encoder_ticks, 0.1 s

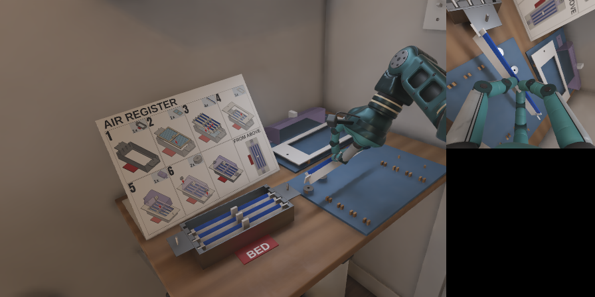R joints 26 -3 102 35 -110 18, 422 -38 114, 57 14 -81, 60 -74 30, 7, tips 0 -16 151, 3 2 150, -14 8 151. Torso joints 841. Base. Camera -96 422 525, 83 -27 -49, -37 -92 -12
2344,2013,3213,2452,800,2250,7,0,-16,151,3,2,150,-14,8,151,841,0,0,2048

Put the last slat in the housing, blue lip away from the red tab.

2177,2027,3248,2458,811,2428,0,0,-3,144,-8,-4,143,3,-3,141,841,0,0,2048
